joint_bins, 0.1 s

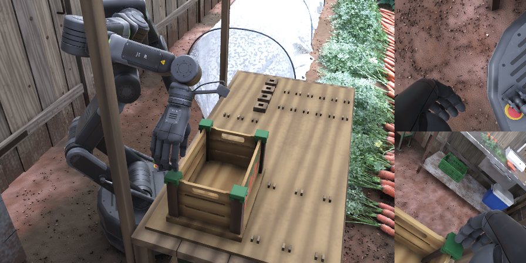R joints 56 123 -69 93 71 -83 98, 98 -766 1057, 0 0 -100, -51 -86 0, 43, tips 15 17 124, 21 76 126, 4 76 125, -12 77 121, -28 79 109. L joints 23 21 -98 36 64 -25 31, 170 250 412, -65 5 -76, -76 8 65, 42, tips 15 -18 125, 21 -75 125, 4 -75 125, -12 -76 122, -27 -78 109. Torso joints 322. Base. Camera 21 -1519 1672, 14 81 -57, 99 -17 -1

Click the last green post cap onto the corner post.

127 129 133 128 129 124 125 114 128 128 128 128 128 128 128 128 128 128 128 128 128 128 128 128 128 128 128 128 128 128 110 128 128 128 128 128 128 128 128 128 128 128 128 128 128 128 128 128 128 128
